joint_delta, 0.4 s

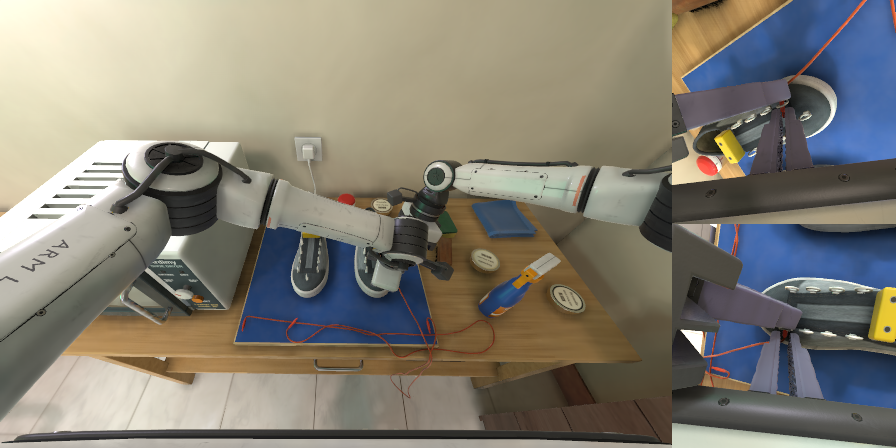R joints 84 33 -109 77 114 -70 -53, 462 -148 82, -27 26 -93, 96 2 -27, 11. L joints 86 -8 -111 83 -116 70 -7, 460 -113 92, 38 -4 -92, -88 30 -38, 5. Torso joints 365. Base. Head 0 49. Camera 148 0 612, 66 0 -75, 0 -100 0

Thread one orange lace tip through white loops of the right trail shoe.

R512509507504503483500500 L503502500503504505498495 B500500500 E500500
